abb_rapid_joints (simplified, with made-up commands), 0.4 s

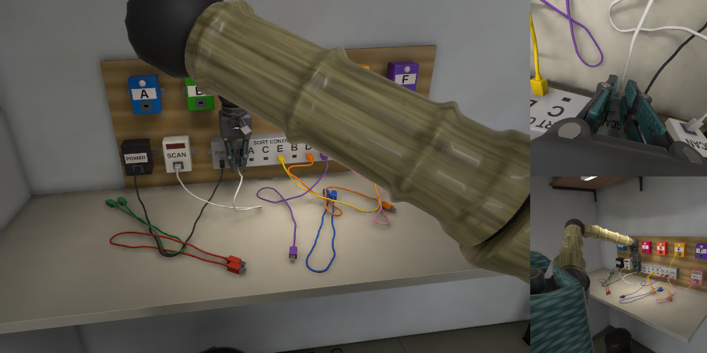R joints 115 19 -72 84 63 -61 -14, 525 -908 102, 2 -14 -99, 98 18 0, 16. Torso joints 610. Base. Camera 386 39 527, 6 -89 -44, -100 -6 -3
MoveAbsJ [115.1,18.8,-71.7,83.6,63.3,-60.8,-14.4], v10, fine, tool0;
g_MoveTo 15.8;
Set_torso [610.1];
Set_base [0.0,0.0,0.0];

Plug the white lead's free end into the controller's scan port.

MoveAbsJ [114.6,19.9,-72.0,81.8,63.8,-61.6,-14.2], v20, fine, tool0;
g_MoveTo 0.3;
